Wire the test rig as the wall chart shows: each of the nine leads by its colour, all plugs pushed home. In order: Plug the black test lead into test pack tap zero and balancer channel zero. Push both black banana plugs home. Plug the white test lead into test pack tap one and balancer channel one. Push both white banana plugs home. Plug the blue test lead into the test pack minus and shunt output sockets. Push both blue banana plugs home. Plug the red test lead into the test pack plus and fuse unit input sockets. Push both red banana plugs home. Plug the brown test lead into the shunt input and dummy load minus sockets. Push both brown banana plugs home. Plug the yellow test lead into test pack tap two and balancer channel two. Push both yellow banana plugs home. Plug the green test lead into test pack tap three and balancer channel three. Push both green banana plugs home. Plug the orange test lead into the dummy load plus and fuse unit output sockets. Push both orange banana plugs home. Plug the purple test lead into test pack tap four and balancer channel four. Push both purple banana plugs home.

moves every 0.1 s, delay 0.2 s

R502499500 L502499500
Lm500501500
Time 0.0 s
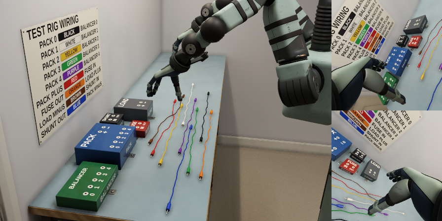C524 R520593594501600500414500550081t513490603i518589604m503590605r489590602e607533597 L501603504500600500587500451081t513510603i518411604m503411605r489410602e576522509

Li498500500m500516499r500509501
Li496500500m500537488r500536496
Li496500500m501547468r502554473
Li497500500m502536463r502545457
Lm501517472r502522461
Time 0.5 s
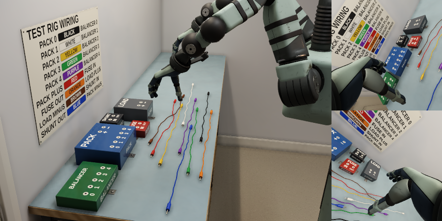C524 R520593594501600500414501550081t513490603i518589604m503590605r489590602e607533597 L501603504500600500587500451069t513510603i514411604m504447593r489445597e576522509

hold
Lm500502494
Lm500500496r500499496
Rm500499500
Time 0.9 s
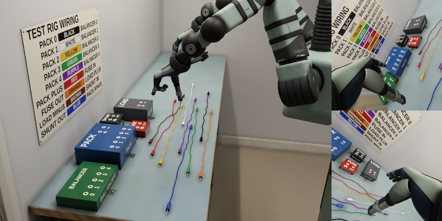C524 R520593594501600500414501550081t513490603i518589604m503590605r489590602e607533597 L501603504500600500587500451061t513511603i513411604m505464565r491467559e576522509

Ri498500500m500484499r500491501
Ri496500500m500463488r500464495
Ri496500500m501452468r502446473
Ri497500500m502463463r502456456
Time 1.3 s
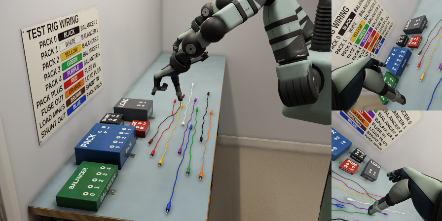C524 R520593594501600500414501550081t513490603i517589604m503580605r489585603e607533597 L501603504500600500587500451061t513511603i513411604m505463563r491466556e576522509

Rm502483472r502479460
hold
Rm500499494
Rm500500496r500500497
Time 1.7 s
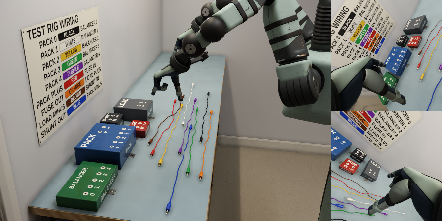C524 R520593594501600500414501550061t513489603i513589604m505537567r491534559e607533597 L501603504500600500587500451061t513511603i513411604m505463563r491466556e576522509

R501503500 L501502500
R501510500e498511500 L501509500e498510501
R501518501e499519500 L501518500e498519501
R502523501e499524500 L501523501e499524501
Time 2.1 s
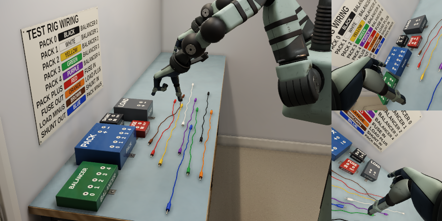C524 R520594594501600500414500550061t513489603i513589604m505537563r491534556e607534598 L501604504500600500587500451061t513511603i513411604m505463563r491466556e576523509

R502521500e499523500 L501521501e499523500
R502517500e499522499 L502517500e501521500
R502509500 L502509499e501513500
L502501500
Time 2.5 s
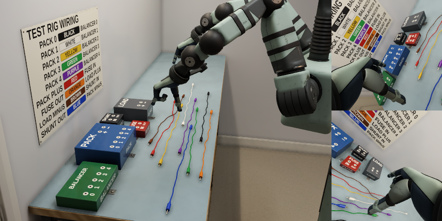C524 R520604595501600500414501550061t513489603i513589604m505537563r491534556e607543598 L500614504500600500587500451061t513511603i513411604m505463563r491466556e576533509

hold
hold
hold
hold
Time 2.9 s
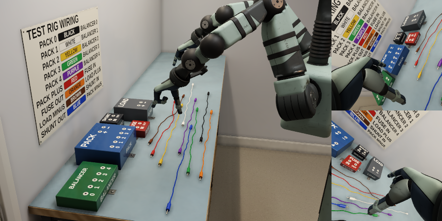C524 R520604594501600500414500550061t513489603i513589604m505537563r491534556e608544597 L501614504500600500587500451061t513511603i513411604m505463563r491466556e576534509

L501500500
L501502500499499500500
L500506500497498499500e498501501
L499510501496498499500e498501501
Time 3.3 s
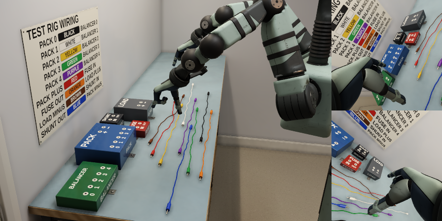C524 R520604594501600500414501550061t513489603i513589604m505537563r491534556e607544597 L500614504500600500587500451061t513511603i513411604m505463563r491466556e576534510

L499512502494497498500e498501501
L499515502493496498500e498501503
L499517502491495498500e498501503
L500519502490495499500e497502504
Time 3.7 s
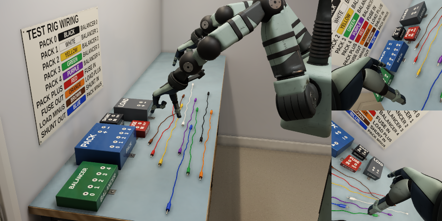C524 R520604594501600500414501550061t513489603i513589604m505537563r491534556e607544597 L500619504503600493589494455061t513511603i513411604m505463563r491466556e576534510

L501518503488495499500e498502504
L502517503487494500500e499503505
L503514504486494501500e499503505
L504511505485495503500e499503505
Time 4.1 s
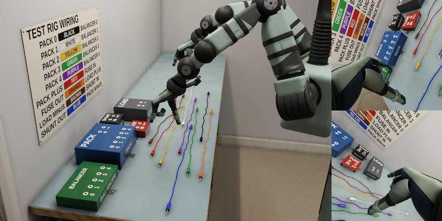C524 R520604594501600500414501550061t513489603i513589604m505537563r491534556e607544597 L499627505506597476592485464061t513511603i513411604m505463563r491466556e575535511

L505508508485496504500e498502506
L507506513485498505500e498503506
L509503521486501506500e498504506
L512501528487504506500e498504506
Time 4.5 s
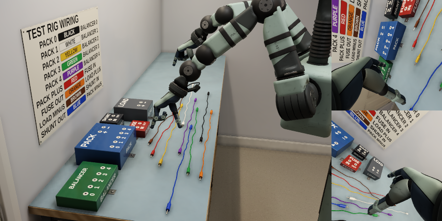C524 R520604594501600500414500550061t513489603i513589604m505537563r491534556e607544597 L501631507505591459595483472061t513511603i513411604m505463563r491466556e576535513

L515498532489506506500e497503506
L517496533490507506500e497503505
L519493533492508507500e498503505
L520491531493508507500e498503504
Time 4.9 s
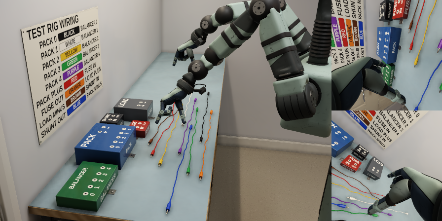C524 R520604595501600500414501550061t513489603i513589604m505537563r491534556e607544597 L505631518494583444594486469061t513511603i513411604m505463563r491466556e575536515

L520488529495507507500e498502504
L519487526496506507500e498502503
L519486522497506506500e499502503
L518487519497505506500e499502502
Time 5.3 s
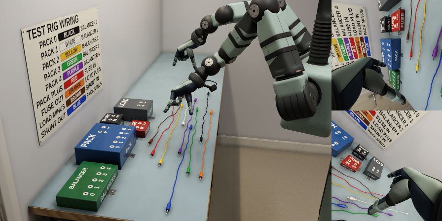C524 R520604595501600500414500550061t513489603i513589604m505537563r491534556e607544597 L513626532478575438591493459061t513511603i513411604m505463563r491466556e575537516

L515487515498504505500e499502502
L513489512499503504500e499501502
L510491509500502503500e499501502
L507494506500502502500e499501502
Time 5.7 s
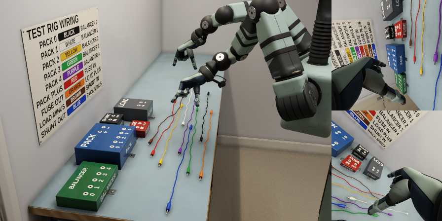C524 R520604595501600500414501550061t513489603i513589604m505537563r491534556e607544597 L518621538470572437589497454061t513511603i513411604m505463563r491466556e575537516

L504496503e499501501
L502498500500500501500e499501501
hold
hold
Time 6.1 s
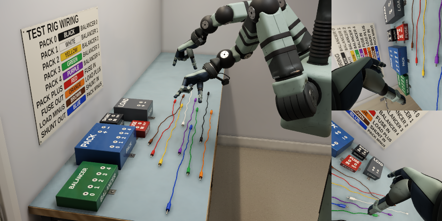C524 R520604595501600500414501550061t513489603i513589604m505537563r491534556e607544597 L520619541466571438588500452061t513511603i513411604m505463563r491466556e575537517

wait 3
L502499499
hold
hold
L501499499
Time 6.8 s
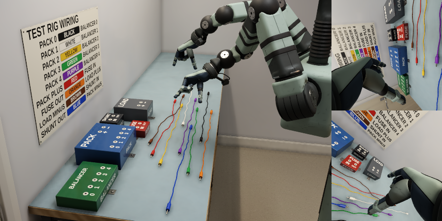C524 R520604595501600500414501550061t513489603i513589604m505537563r491534556e607544597 L521619541466571438588500452061t513511603i513411604m505463563r491466556e576537517

hold
R501500500t500501500i500499500 Lt500499500i500501500
R508506508503500499500t500504501i500496501 L499504500t500496501i500504501
R518515520506500497500t500507501i500493501 L497511500t500493501i500507501
R526523531509500495500t500510501i500491501 L495516501t500490501i500509501
R531528537511500493500t500511500i500490500 L494519502t500489500i500510500
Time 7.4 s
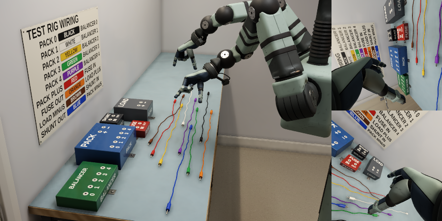C524 R521605596501600501414500550059t513491604i513587604m505537563r491534556e608544598 L520619541466571438588500452059t513509604i513413604m505463563r491466556e575537517

R533531540513499493500t500511500i500490500 L494521502t500489500i500510500
R534531540513499493500t500511500i500489500 L493522501t500489500i500511500
R534532540513500493500t500511500i500489500 L493522500t500489500i500511500
R534533540513500493500t500512500i500489500 L493522500t500488500i500511500
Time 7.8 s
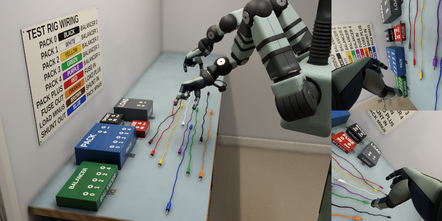C524 R535618613511598519413500549038t513505604i513574605m505537563r491534556e613544606 L517628541466571438588500452038t513495604i513426605m505463563r491466556e570543523

R534534541513500492500t500510500i500489500e499510516 L493522500t500490500i500511500
R534533541513500492500t500508500i500496500e497512516 L493523501t500492500i500504500
R534533540513500493500t500502500i500496500e494514515 L493523501t500498500i500504500
R534533539513500493500t500503500 L493523501t500497500i499503500
